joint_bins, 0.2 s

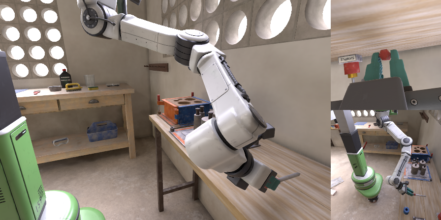R joints 39 74 113 66 -35 -88 57, 660 -505 51, 80 -1 -60, 1 100 -1, 17. Torso joints 496. Base. Camera 304 -742 335, 34 90 -27, 93 -36 -3

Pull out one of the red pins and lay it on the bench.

133 120 127 114 132 133 130 0 128 128 128 128
